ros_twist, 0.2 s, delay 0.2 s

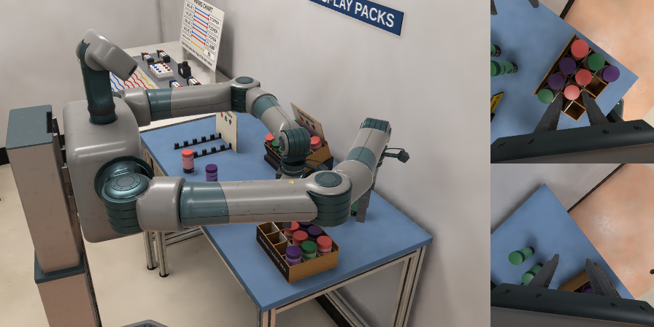R 732 -171 141, -1 0 -100, -63 -77 1, 66. L 530 -105 117, 0 1 -100, -63 -78 0, 49. Base. Camera 23 -1156 1025, 28 80 -53, 94 -33 0

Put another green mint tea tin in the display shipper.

right_twist: {linear: {x: 0.003, y: 0.229, z: -0.013}, angular: {x: 0.00, y: 0.00, z: 0.00}}
right_gripper: {position: 0.066}
left_twist: {linear: {x: -0.068, y: 0.220, z: 0.001}, angular: {x: 0.06, y: 0.07, z: 0.00}}
left_gripper: {position: 0.066}
cmd_vel: {linear: {x: 0.000, y: 0.000}, angular: {z: 0.00}}
